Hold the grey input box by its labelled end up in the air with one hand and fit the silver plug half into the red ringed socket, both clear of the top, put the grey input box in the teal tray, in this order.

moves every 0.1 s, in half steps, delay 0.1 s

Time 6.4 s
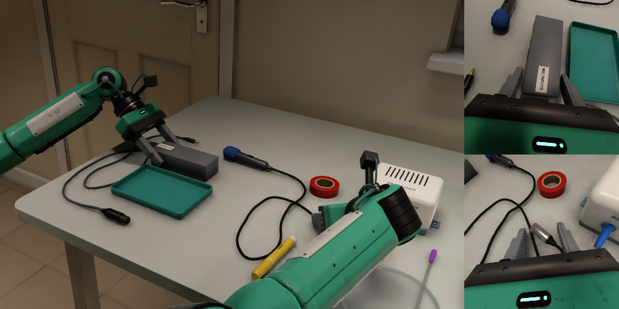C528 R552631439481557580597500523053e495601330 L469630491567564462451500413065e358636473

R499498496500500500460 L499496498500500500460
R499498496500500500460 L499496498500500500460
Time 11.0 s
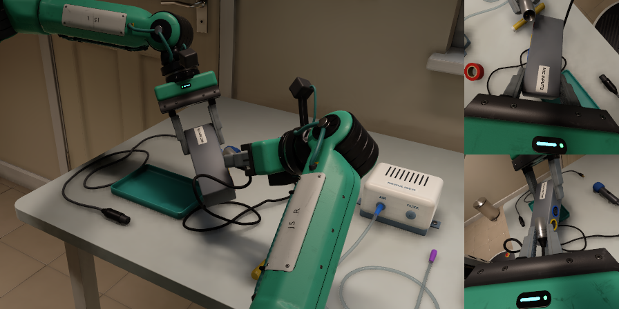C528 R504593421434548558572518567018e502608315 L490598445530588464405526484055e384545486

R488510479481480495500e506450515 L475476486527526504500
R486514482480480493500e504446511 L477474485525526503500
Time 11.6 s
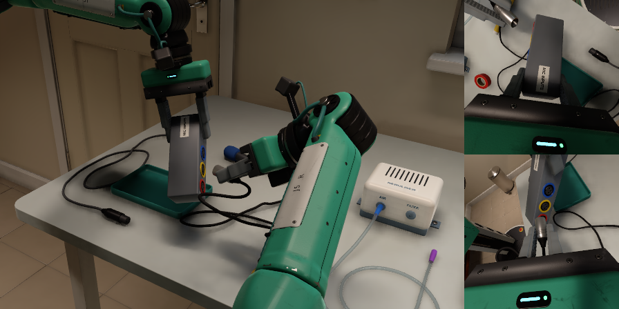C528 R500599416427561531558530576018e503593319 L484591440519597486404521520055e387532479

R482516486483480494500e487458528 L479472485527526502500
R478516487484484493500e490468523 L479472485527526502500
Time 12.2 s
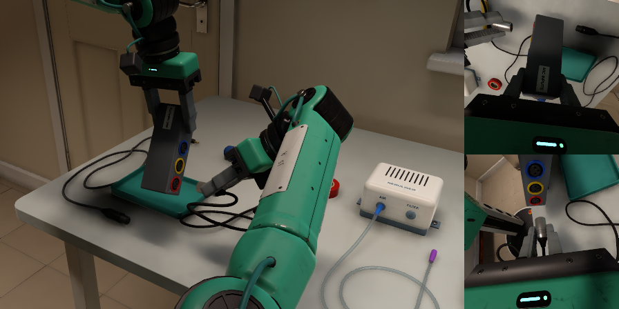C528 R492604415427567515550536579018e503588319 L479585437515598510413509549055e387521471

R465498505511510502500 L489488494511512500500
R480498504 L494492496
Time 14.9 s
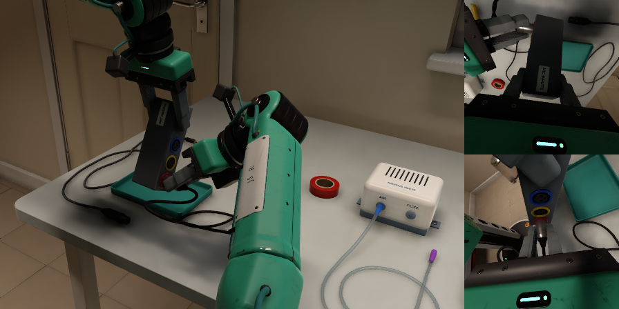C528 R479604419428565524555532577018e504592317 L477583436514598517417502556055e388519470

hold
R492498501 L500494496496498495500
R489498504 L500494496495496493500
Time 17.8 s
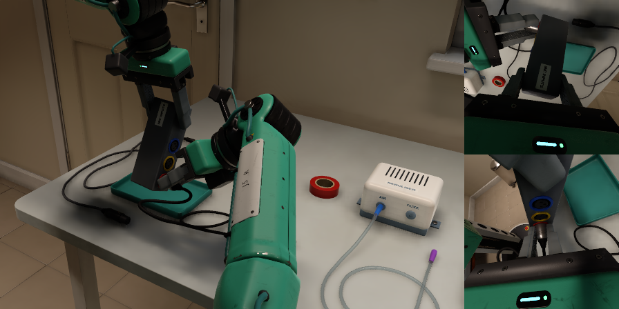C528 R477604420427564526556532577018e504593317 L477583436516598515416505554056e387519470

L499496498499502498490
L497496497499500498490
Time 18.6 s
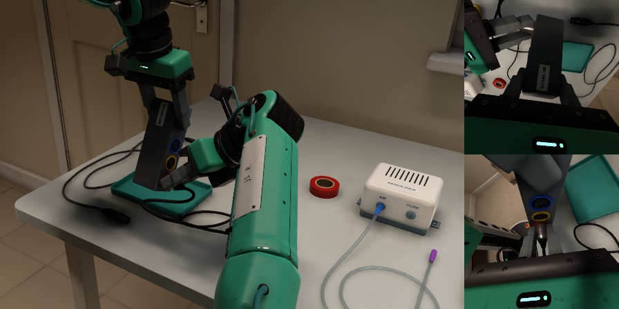C528 R478604420428564525555533577018e504593317 L477583436516598515417505555055e387519470

R499498498500498500510
R499498498500498500506
L499496498500500500500
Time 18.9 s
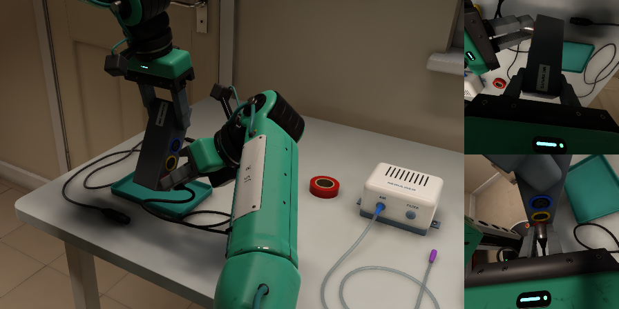C528 R478604420427564524555533577028e504592318 L477583436516598516417505555055e387519470

R497498497
hold
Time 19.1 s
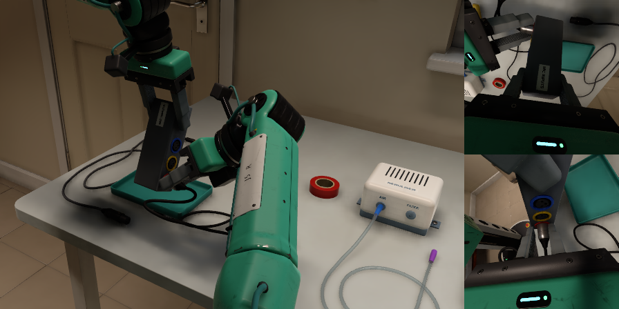C528 R478604420427564524554533577024e504592318 L477583436515598516417504555055e387519470

R502500495
R505500492
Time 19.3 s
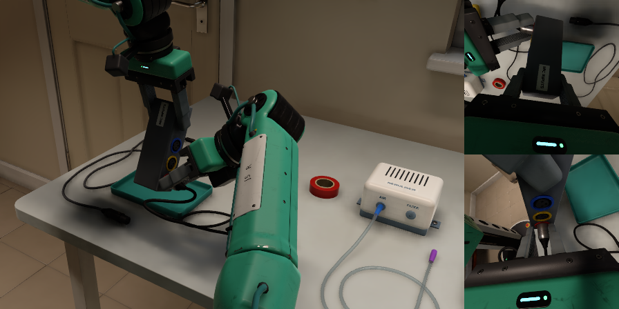C528 R478604420427564524554533577024e504593318 L477583436515598516417504555055e387519470

hold
hold
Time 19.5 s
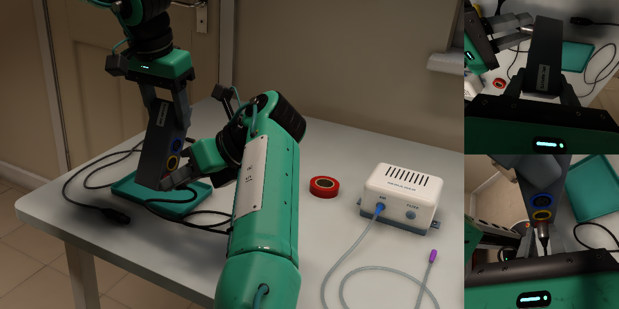C528 R479604419427564524554533577024e504593317 L477583436516598515417505555055e387519470

R499498496
R499498496502500499476
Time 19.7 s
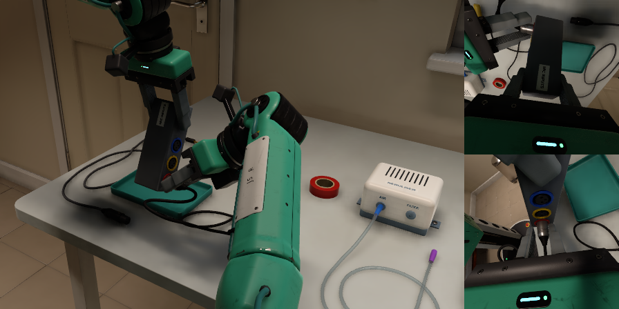C528 R479604419427564524554533577024e504593317 L477583436516598515417505555055e387519470

hold
R497498497500500500500
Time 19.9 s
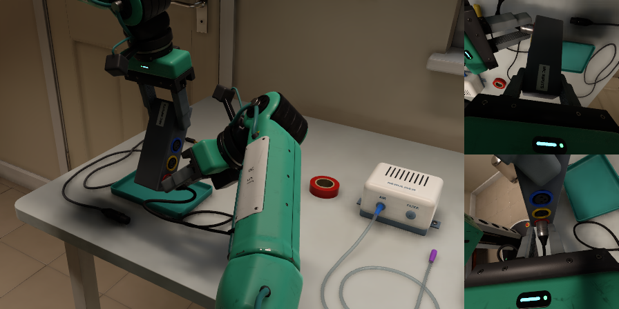C528 R479604419427564525555532577018e504593317 L477583436516598515417505555055e387520470

hold
R496498500 L499496498502498499500
R492498501 L499496498500496496500
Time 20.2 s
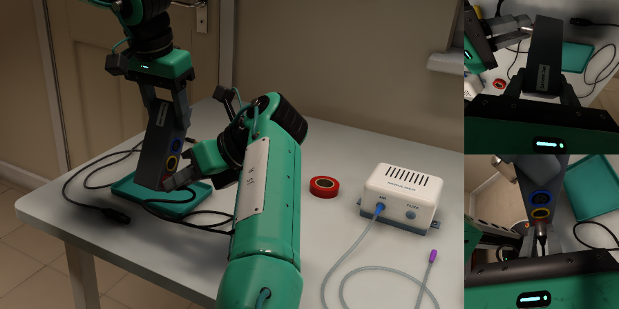C528 R479604419427564525555532577018e504593317 L477583436515598515417505555055e387519470

R488498502 L499496496497494493500
R484498504 L500496496494492490500
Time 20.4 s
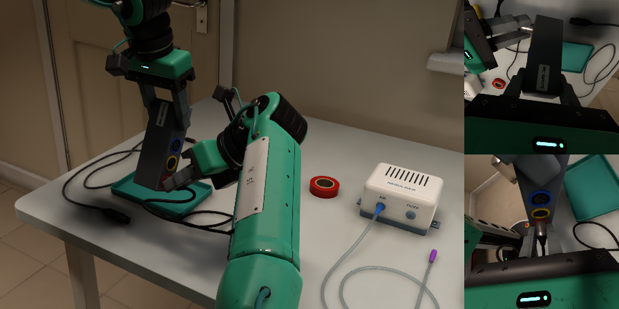C528 R479605419428565524555532577018e504593317 L477583436515598515416505555055e387520470

R482498505501500502500 L504494494492490486500
R483498507 L508494493489488483500
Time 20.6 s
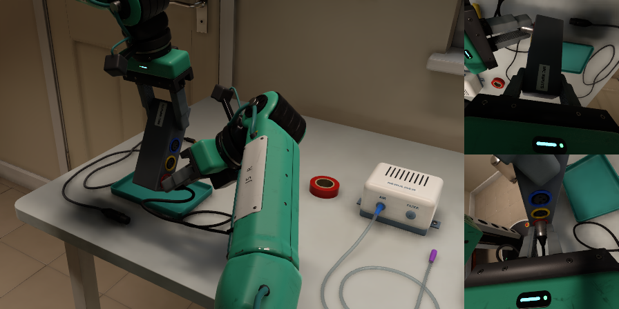C528 R478605420428565524555533577018e504593317 L477583436516598515415506553055e386520471

R483498507 L508494493489490483500
hold
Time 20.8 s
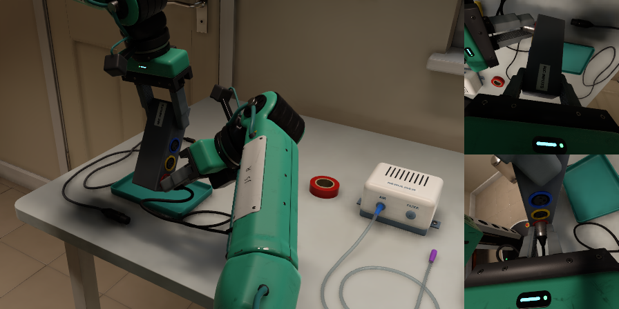C528 R478605420427565524555533577018e504593318 L477583436518597514414509551056e385521472

R486498503503502501500
hold
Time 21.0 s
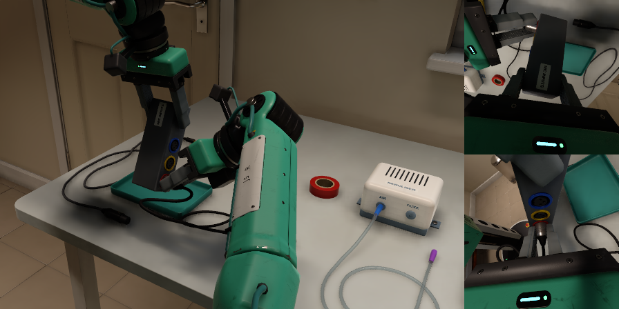C528 R477605420428565524555533577018e504593318 L477583436519597514414510551057e384521472

hold
L505496492
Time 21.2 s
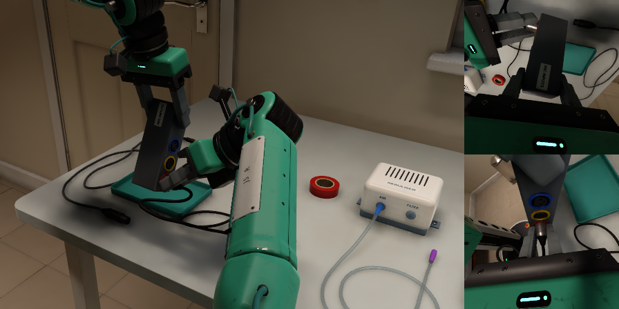C528 R477605420428565524555533577018e504593317 L477583436519597514414510551057e384521472

R490496502 L505496492493496494500
R496496500 L503496492497500499500
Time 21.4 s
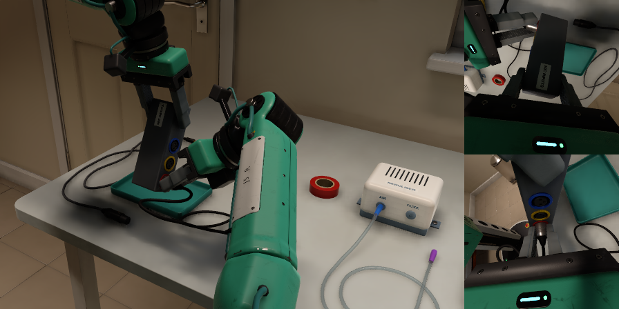C528 R477605420428565524555533577018e504593317 L477583436519597514414509551057e385521472

R500496496 L503496492501504502500
R505498492 L502496493504508505500
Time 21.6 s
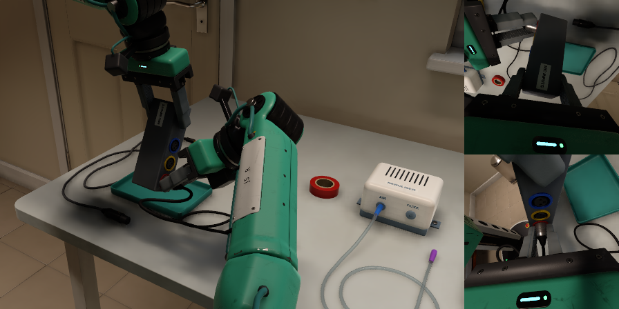C528 R478605420428564525555532577018e504593317 L477583436517597515415507552056e386520471

R505498492 L499496496502508506500
L497496499501504504500
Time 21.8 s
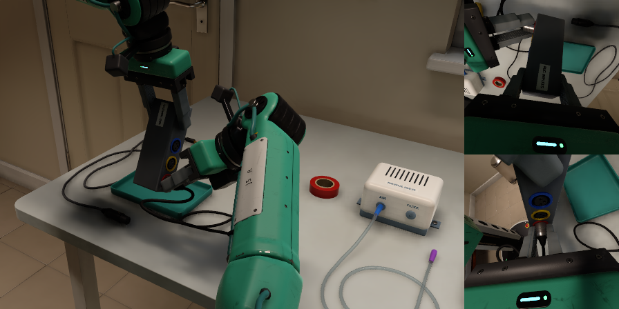C528 R478604419427564525555532577018e504593316 L478583435516598515416505555054e387519470

L496496500501502502490
L496496500503500501490
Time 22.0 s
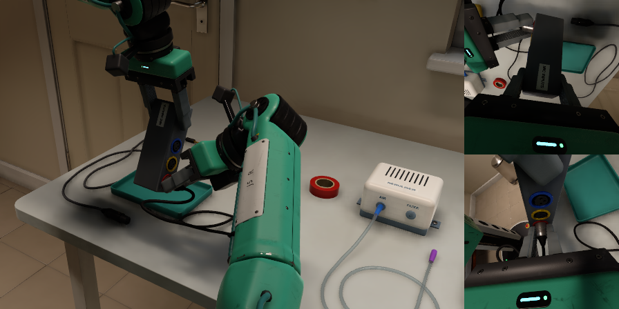C528 R478604419427564525555532577018e504594316 L478583436516598515417505555055e387520470

L497496497503500501490
hold
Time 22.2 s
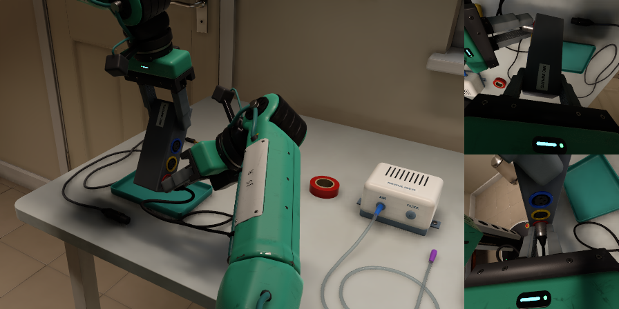C528 R478605419427564525555532577018e504594316 L478583435516597515416505555055e387519470

hold
hold
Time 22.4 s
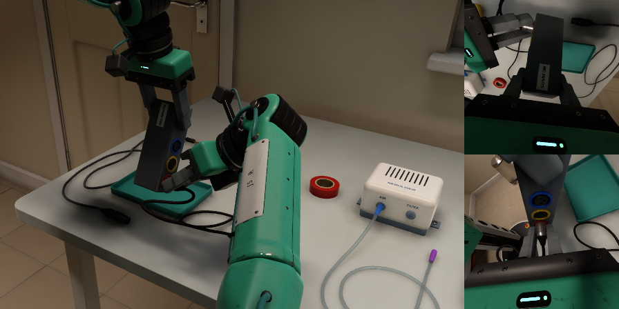C528 R478605419427564525555532577018e504594316 L478583435516597515416505555055e387519470

R501498497500500500512
hold
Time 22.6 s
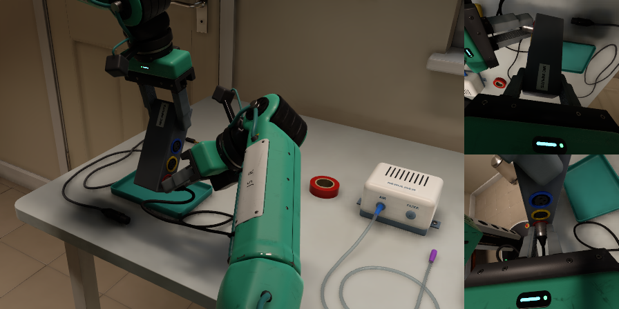C528 R478605419427564525555532577030e504594316 L477583436516597516417505555055e387519470

hold
hold
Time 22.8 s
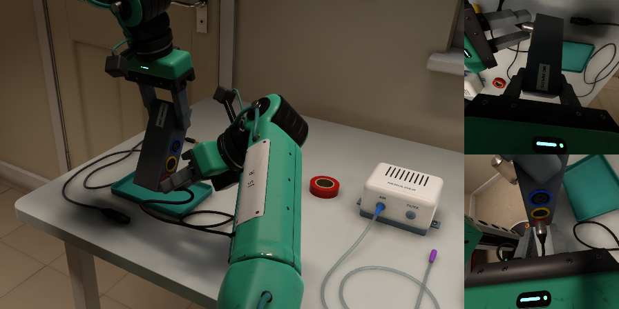C528 R479605419427564525555532577030e504594316 L477583436516597516417504555055e387519470

R499496496 L497496499498500501500
R510490492
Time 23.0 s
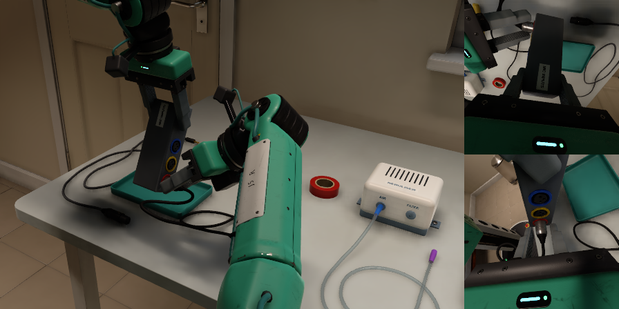C528 R479604419427564525555532577030e504593316 L477583436515598516417504555055e387519470

R523480487
R535470480
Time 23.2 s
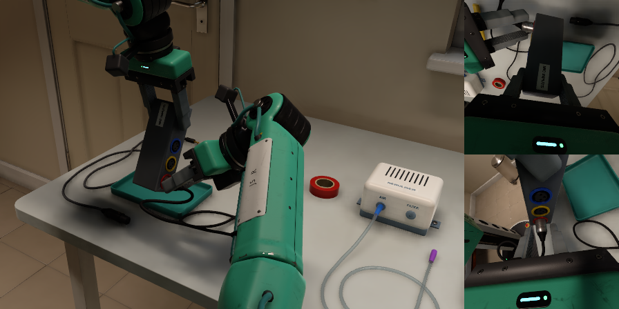C528 R481603418427564525555532577030e505592316 L477583436515598515417504555055e387519470

R542460471
R540446461 L496500500496494500500
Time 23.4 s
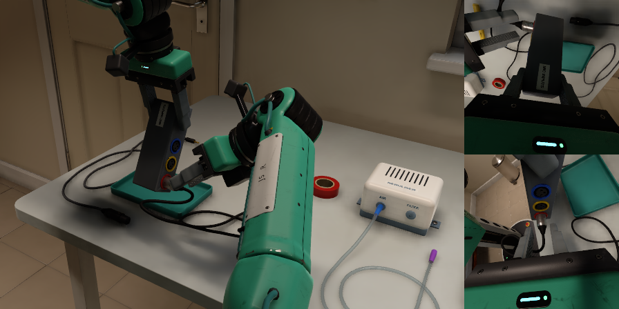C528 R485599415427564525555532577030e506590314 L477583436515598515417504555055e387519470

R531436452 L491504504489488498500
R519438454 L487510510483480496500
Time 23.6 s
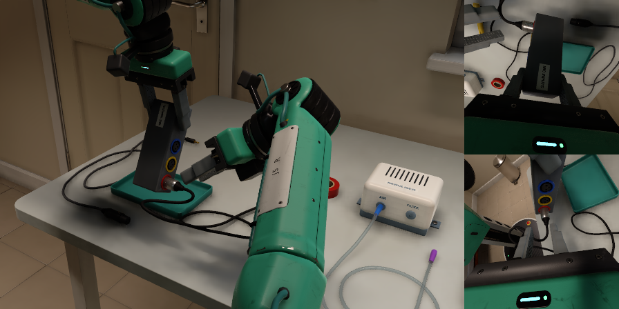C528 R489593411427564525555532577030e507587311 L477584436515598513414507551055e386521472

R509450462 L484514513480476497500
R504470477 L484516515477472496500
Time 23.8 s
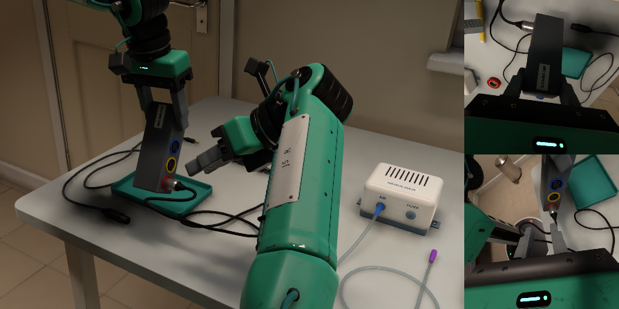C528 R490587407427564525555532577030e508585308 L475585438516598507410511543055e383525475

R500488489 L484516515477472496500
L482516515476470494500
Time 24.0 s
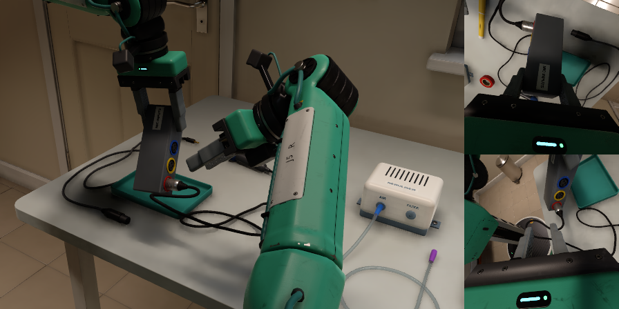C528 R491586406427564525555532577030e509584307 L474588440517599500407516532055e380531478

L482514515474470495500
L484514515475470497500
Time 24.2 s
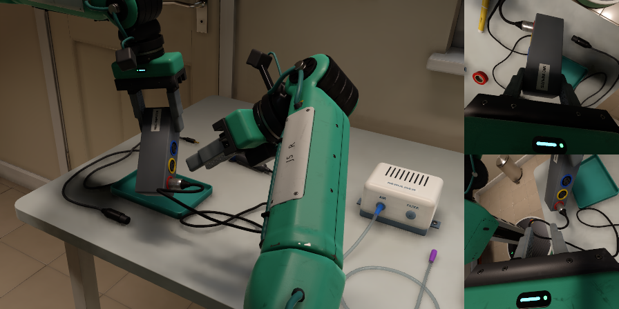C528 R491586406427564525555532577030e509584307 L472590442520598493404521520055e376538481

L485516517475470497500e468568528
L485516517474470495500
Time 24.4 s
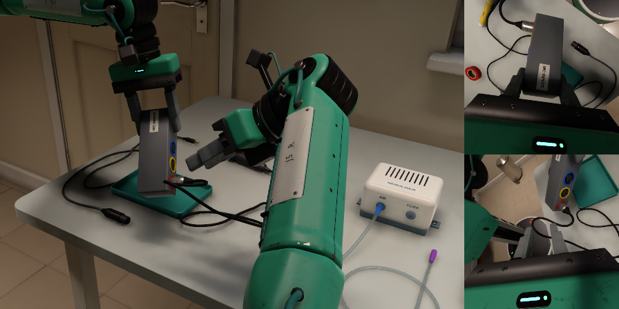C528 R491586406427564525555532577030e509584307 L471592444522597487403523508055e372545484

L482514515476470494500
L484514515477470496500e467584519
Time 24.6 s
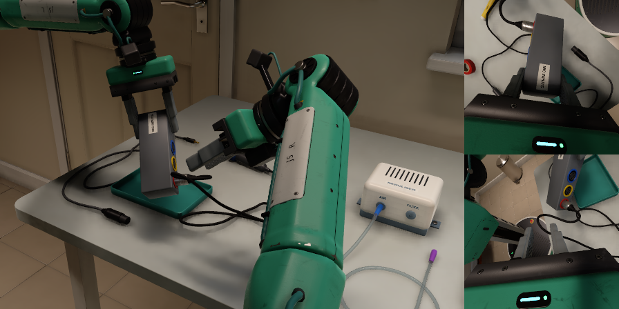C528 R491586406427564525555532577030e509584307 L469594446526595481403525495055e369554487

L486514514475470497500e458548503
L487514516475472497500
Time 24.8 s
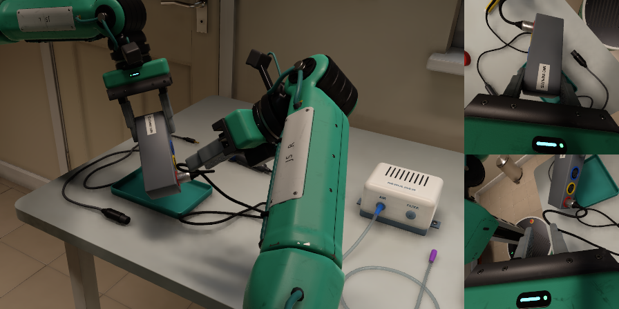C528 R491586406427564525555532577030e509584307 L468596448529592475405525482055e364560488

L485514517476472494500
L483514517476470494500
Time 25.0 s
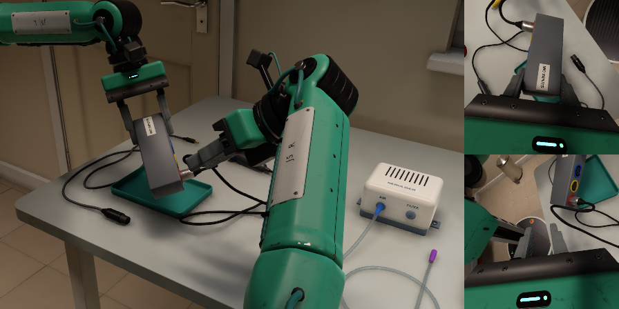C528 R491586406427564525555532577030e509584307 L467598450534589470408525470055e358558485

L484512519474470495500
R499498498 L486514518475470497500
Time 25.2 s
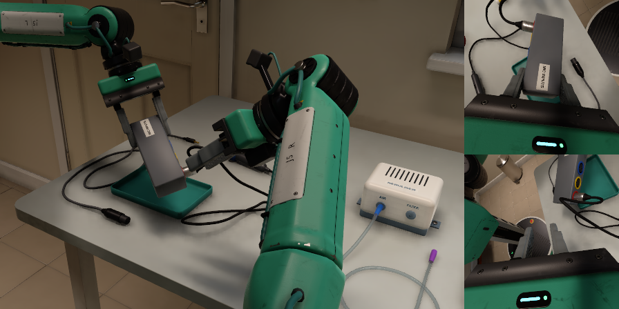C528 R490586406427564525555532577030e509584307 L465599452539586466412523458055e352555482

L486514520475470497500
L486514518476470494500
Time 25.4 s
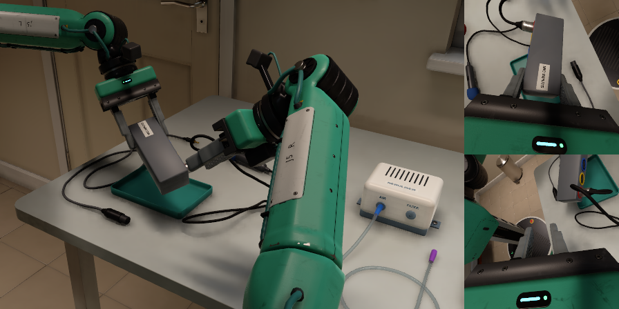C528 R491586406427564525555532577030e509584307 L464601454543582463418520447055e348554479

L486512520476470494500
L486516518474470495500
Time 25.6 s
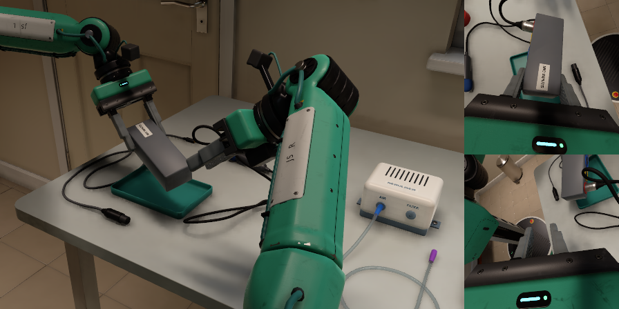C528 R491586406427564525555532577030e509584307 L463603457549578462425517437055e343553476

L486520520474470495500
L488536518476472494500
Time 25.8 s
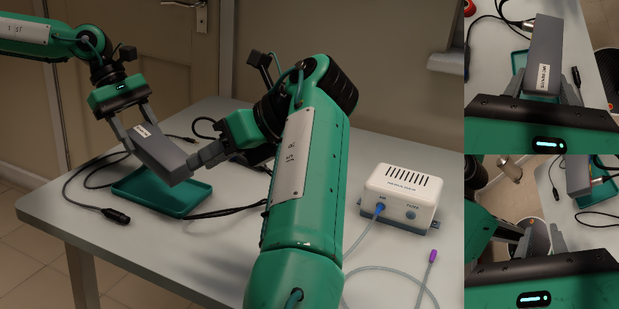C528 R491586406427564525555532577030e509584307 L462606459555573460432511427055e340553474

L489550515479474495500
L491560510481478496500
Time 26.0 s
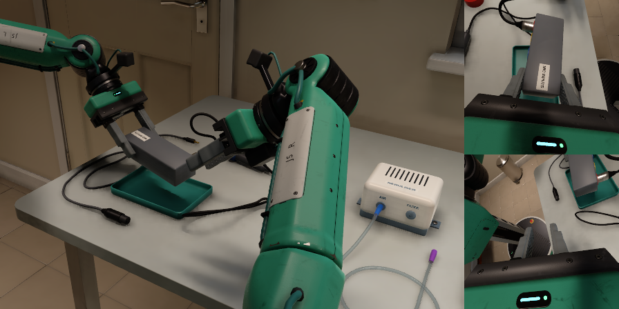C528 R491586406427564525555532577030e509584307 L461611461560569460440506420055e337553473

L493558509484482498500
L494548507489488498500
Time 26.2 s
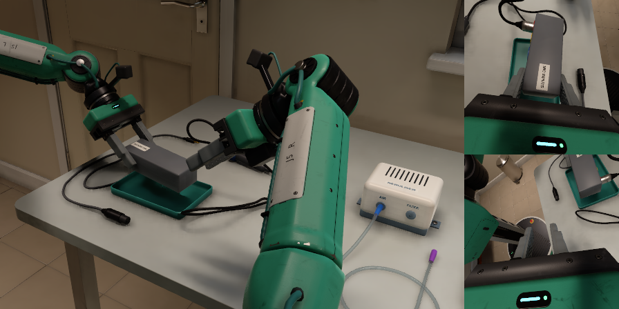C528 R491586406427564525555532577030e509584307 L460618462563566460446502416055e337555473

L495534504493492498500
L496516500497496499500
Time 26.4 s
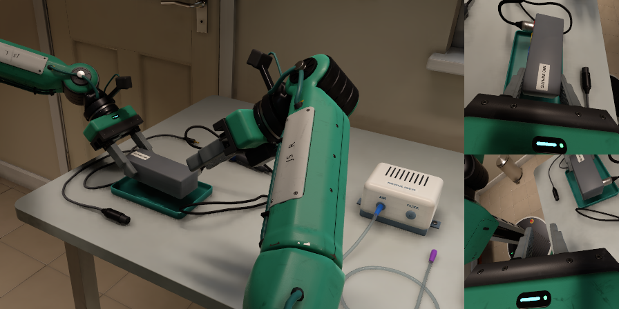C528 R491586406427564525555532577030e509584307 L460622463565565461448500414055e337556474

L497502499499498498500
hold
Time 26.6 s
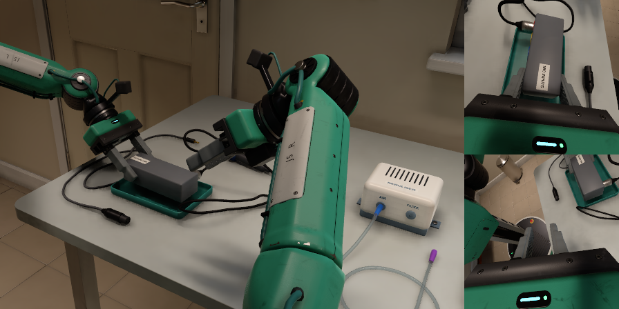C528 R491586406427564525555532577030e509584307 L459623463565565461449500414055e337556474

hold
L499496496499500498500
hold
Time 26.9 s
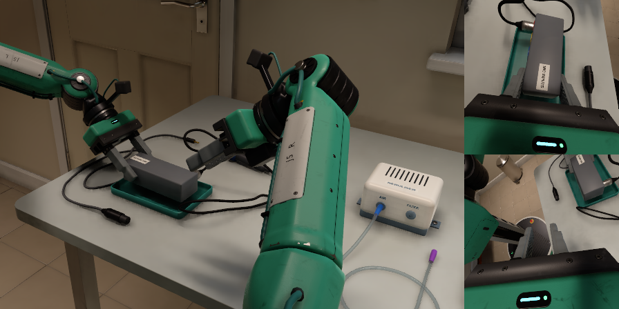C528 R491586406427564525555532577030e509584307 L460623463565565461449500414055e337556474

hold
R499498498
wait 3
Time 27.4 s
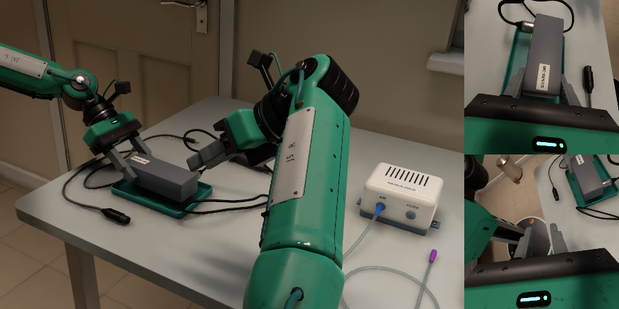C528 R491586406427564525555532577030e509584307 L459623463566565461449500414055e337556474

L498498501499498498500
L497502503
L495504504499496498500
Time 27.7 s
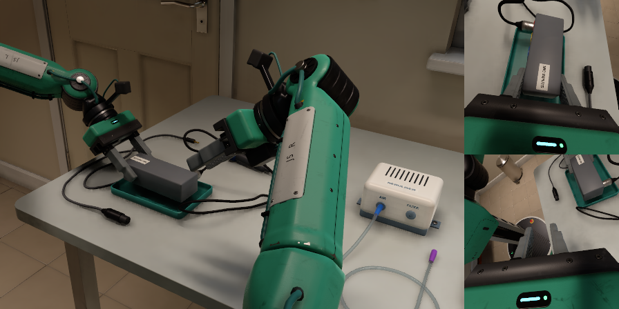C528 R491586406427564525555532577030e509584307 L459623463566565461450500414055e337556473

L495504504499496496500
L496504501
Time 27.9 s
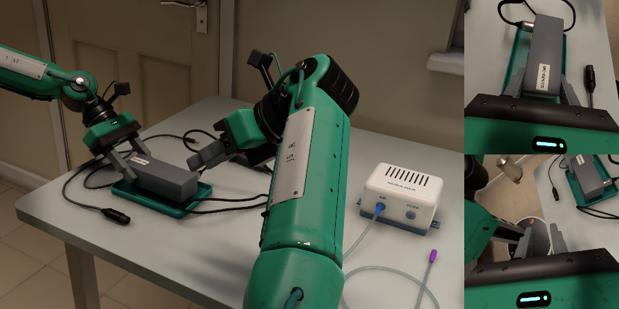C528 R491586406427564525555532577030e509584308 L459624464567564462451500413055e336556473

L498506501
L497508499
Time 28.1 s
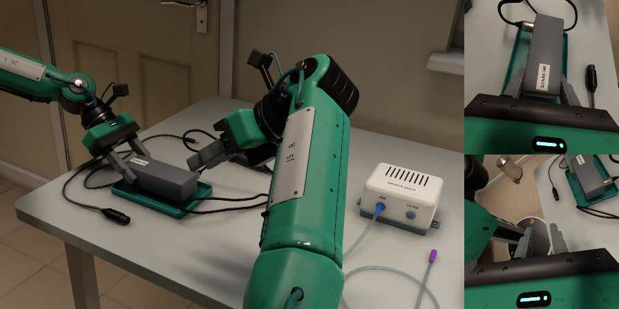C528 R491586406427564525555532577030e509584307 L459625464567563462451500413055e336557473

L499510498
L499508496
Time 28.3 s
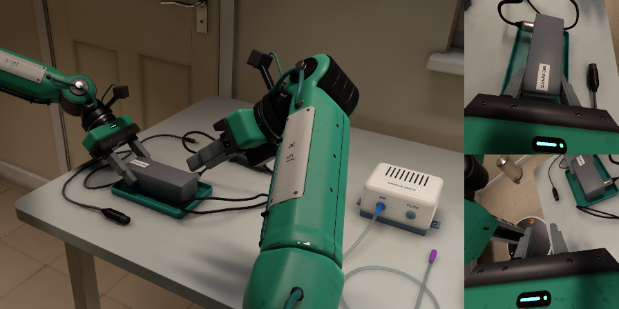C528 R491586406427564525555532577030e509584307 L459626465567564462451500413055e336557474

L499508496
L497508499
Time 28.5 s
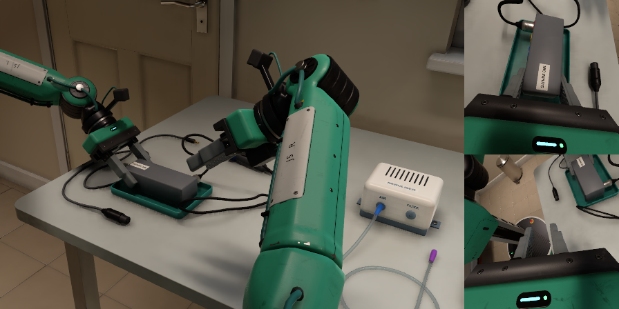C528 R491586406427564525555532577030e509584307 L459628464567564462451500413055e337558474

L499508498
hold
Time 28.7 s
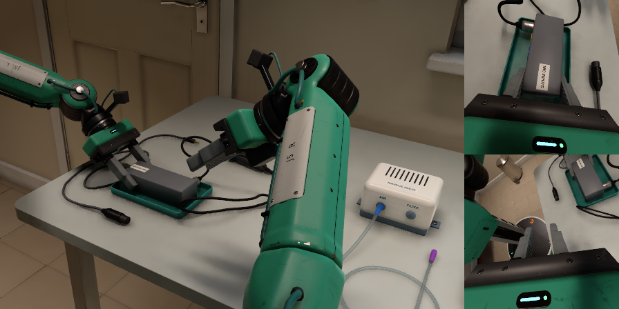C528 R491586406427564525555532577030e509584307 L459629465568563462451500413055e337558474

L499496498
hold
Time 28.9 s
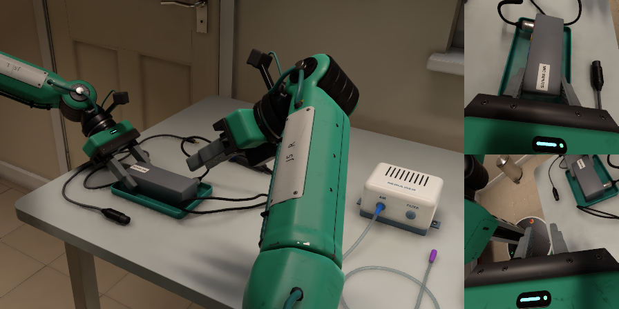C528 R491586406427564525555532577030e509584308 L459629465568563463451500413055e337558474

hold
hold
